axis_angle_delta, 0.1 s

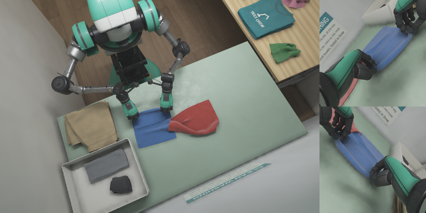R 579 -100 35, 12 2 -99, 98 13 12, 0, tips 15 45 121, 18 59 125, 4 57 124, -12 53 122, -27 55 109. L 612 77 37, 11 -6 -99, -88 45 -13, 0, tips 18 -44 122, 23 -60 126, 4 -58 125, -13 -53 122, -28 -55 109. Base. Camera 924 -56 1206, -27 9 -96, 39 92 -2

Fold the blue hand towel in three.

right position: 0.4 -0.1 1.2; rotation: -0.13 0.98 0.17 3.0; thumb: 0.4 2.5 -1.3; index: 0.2 -2.0 -0.8; middle: 0.1 -0.6 -0.3; ring: 0.0 0.0 0.0; little: 0.0 0.1 0.0
left position: 0.4 0.1 1.2; rotation: 0.53 0.83 -0.16 3.1; thumb: 0.2 -2.6 -1.4; index: -0.2 2.0 -0.8; middle: 0.1 1.0 -0.5; ring: 0.0 0.0 0.0; little: 0.0 0.0 0.0
base: 0.0 0.0 0.0
